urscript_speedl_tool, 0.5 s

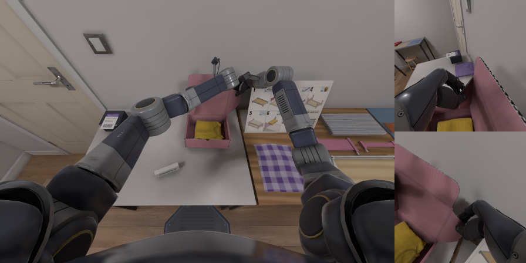R 203 476 554, -26 96 6, -16 -11 98, 0, tips 14 43 123, 20 56 125, 6 53 123, -10 43 56, -22 42 51. L -23 480 523, -10 90 43, 99 6 12, 0, tips 20 -40 124, 25 -57 127, 6 -49 124, -10 -43 56, -22 -42 50. Base. Head 0 56. Camera 1487, 0 83 56, 100 0 0

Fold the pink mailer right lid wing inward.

speedl(in_tool([0.000, 0.000, 0.000, 0.00, 0.00, 0.00]), a=5) # right
rq_move(255) # right
set_thumb([-0.002, -0.001, 0.000]) # right
set_index([0.000, 0.000, 0.000]) # right
set_middle([0.000, 0.000, 0.000]) # right
set_ring([0.000, 0.000, 0.000]) # right
set_little([0.000, 0.000, 0.000]) # right
speedl(in_tool([0.005, 0.007, 0.002, 0.03, 0.01, -0.05]), a=5) # left
rq_move(255) # left
set_thumb([-0.007, 0.000, 0.000]) # left
set_index([0.000, 0.000, 0.000]) # left
set_middle([0.001, -0.002, 0.002]) # left
set_ring([0.000, 0.000, 0.000]) # left
set_little([0.000, 0.000, 0.000]) # left
set_base([0.000, 0.000, 0.000])
set_head([0.00, 0.00])
